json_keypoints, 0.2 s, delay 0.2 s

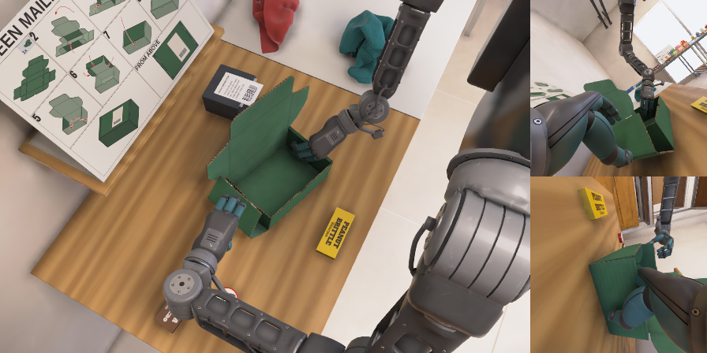R 396 -63 31, 69 9 -72, 6 98 18, 3, tips 20 35 124, 23 54 124, 4 53 123, -12 53 120. L 421 224 157, 13 -55 -83, -7 83 -56, 58, tips 15 -11 124, 21 -83 126, 4 -84 125, -13 -84 122. Base. Camera 161 483 1138, 23 -36 -91, -88 -47 -4
{"right": {"points": [313.4, -73.9, 117.2, 395.4, -74.8, 28.9, 396.8, -52.0, 33.0], "thumb": [19.9, 35.3, 124.2], "index": [23.3, 54.2, 124.3], "middle": [3.9, 52.8, 123.1], "ring": [-11.8, 52.6, 120.1]}, "left": {"points": [405.3, 290.3, 256.0, 418.0, 256.5, 135.2, 423.2, 192.3, 178.6], "thumb": [14.9, -10.6, 124.4], "index": [21.0, -82.9, 125.5], "middle": [4.1, -83.6, 125.2], "ring": [-12.7, -84.3, 121.9]}, "base": [0.0, 0.0, 0.000]}

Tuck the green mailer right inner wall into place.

{"right": {"points": [336.5, -108.9, 117.1, 417.7, -95.0, 29.3, 415.5, -75.4, 32.7], "thumb": [18.9, 65.4, 110.1], "index": [19.4, 36.0, 115.2], "middle": [4.5, 45.4, 119.0], "ring": [-11.9, 51.6, 120.2]}, "left": {"points": [392.7, 308.6, 245.4, 404.4, 262.1, 128.7, 421.5, 205.0, 179.3], "thumb": [15.0, -10.3, 124.3], "index": [21.0, -83.0, 125.5], "middle": [3.6, -83.9, 125.2], "ring": [-12.7, -84.1, 121.9]}}
